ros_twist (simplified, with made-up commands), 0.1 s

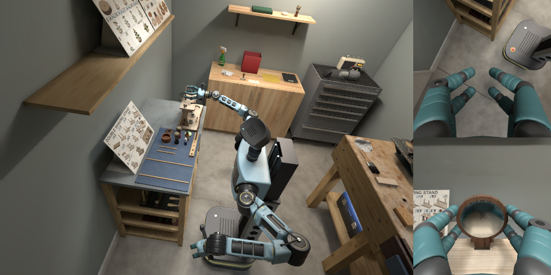R 505 -621 280, 100 -2 -1, -2 -100 0, 70, tips 19 -43 131, 19 44 131, -19 42 131, -19 -42 131. L 263 419 103, 24 -26 -93, -87 -48 -9, 21, tips 19 18 131, 19 -19 131, -19 -19 131, -19 18 131. Base. Camera 305 821 1155, 0 -74 -67, -99 -10 11

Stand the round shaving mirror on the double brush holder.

right_twist: {linear: {x: 0.000, y: 0.000, z: -0.029}, angular: {x: 0.00, y: 0.00, z: 0.00}}
right_gripper: {position: 0.055}
right_thumb: {thumb_x: 0.000, thumb_y: 0.000, thumb_z: 0.000}
right_index: {index_x: 0.000, index_y: 0.000, index_z: 0.000}
right_middle: {middle_x: 0.000, middle_y: 0.000, middle_z: 0.000}
right_ring: {ring_x: 0.000, ring_y: 0.000, ring_z: 0.000}
left_twist: {linear: {x: 0.000, y: 0.000, z: 0.000}, angular: {x: 0.00, y: 0.00, z: 0.00}}
left_gripper: {position: 0.021}
left_thumb: {thumb_x: 0.000, thumb_y: 0.000, thumb_z: 0.000}
left_index: {index_x: 0.000, index_y: 0.000, index_z: 0.000}
left_middle: {middle_x: 0.000, middle_y: 0.000, middle_z: 0.000}
left_ring: {ring_x: 0.000, ring_y: 0.000, ring_z: 0.000}
cmd_vel: {linear: {x: 0.000, y: 0.000}, angular: {z: 0.00}}
